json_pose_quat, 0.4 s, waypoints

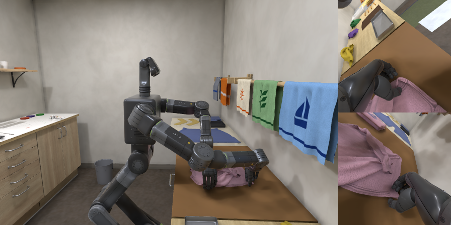R 578 -107 817, 1 7 -100, 14 99 7, 29, tips 15 25 124, 21 69 125, 4 69 125, -13 70 121, -27 72 109. L 336 -144 820, 0 18 -98, -4 98 18, 34, tips 15 -23 124, 21 -71 125, 4 -72 125, -12 -72 121, -28 -74 109. Base. Camera 209 -1154 1390, -6 98 -18, 100 6 -1
{"right": {"position": [0.578, -0.107, 0.817], "rotation": [0.001, 0.069, 0.997, 0.036], "gripper": 0.029, "thumb": [0.015, 0.025, 0.124], "index": [0.021, 0.069, 0.125], "middle": [0.004, 0.069, 0.125], "ring": [-0.013, 0.070, 0.121], "little": [-0.027, 0.072, 0.109]}, "left": {"position": [0.336, -0.144, 0.820], "rotation": [0.000, -0.018, 0.996, 0.089], "gripper": 0.034, "thumb": [0.015, -0.023, 0.124], "index": [0.021, -0.071, 0.125], "middle": [0.004, -0.072, 0.125], "ring": [-0.012, -0.072, 0.121], "little": [-0.028, -0.074, 0.109]}, "base": [0.000, 0.000, 0.000]}

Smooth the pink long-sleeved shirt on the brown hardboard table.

{"right": {"position": [0.578, -0.107, 0.812]}, "left": {"position": [0.336, -0.144, 0.816], "index": [0.021, -0.072, 0.125]}}
